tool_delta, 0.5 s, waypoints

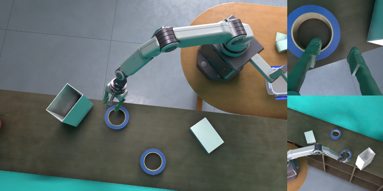R -142 1131 196, -30 86 -41, -81 0 59, 46. Camera 1200, 0 98 20, 100 0 0

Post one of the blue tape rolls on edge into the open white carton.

R500500523500500500500
